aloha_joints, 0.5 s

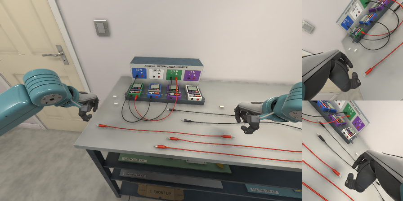R joints 99 68 -81 126 59 -80 58, 509 -295 81, -1 -9 -100, 100 -2 0, 9, tips 17 29 107, 18 64 108, 6 44 74. L joints 66 58 -42 126 50 -96 48, 510 285 81, 0 10 -100, -100 0 0, 10, tips 18 -29 106, 18 -65 108, 6 -43 74. Torso joints 215. Base. Head 6 38. Camera 193 9 422, 79 8 -61, 10 -100 0
[1.152, 1.013, -0.726, 2.205, 0.877, -1.667, 0.842, 0.10, 0.018, -0.029, 0.106, 0.018, -0.065, 0.108, 0.006, -0.043, 0.074, 1.730, 1.189, -1.421, 2.197, 1.023, -1.398, 1.020, 0.10, 0.017, 0.029, 0.107, 0.018, 0.064, 0.108, 0.006, 0.044, 0.074, 0.215, 0.000, 0.000, 0.000, 0.100, 0.659]

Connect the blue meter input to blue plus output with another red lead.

[1.033, 1.011, -0.776, 2.173, 0.753, -1.541, 0.850, 0.10, 0.018, -0.029, 0.106, 0.018, -0.065, 0.108, 0.006, -0.043, 0.074, 1.609, 1.184, -1.471, 2.175, 0.881, -1.292, 1.059, 0.10, 0.018, 0.029, 0.107, 0.018, 0.064, 0.107, 0.007, 0.044, 0.074, 0.215, 0.000, 0.000, 0.000, 0.099, 0.659]
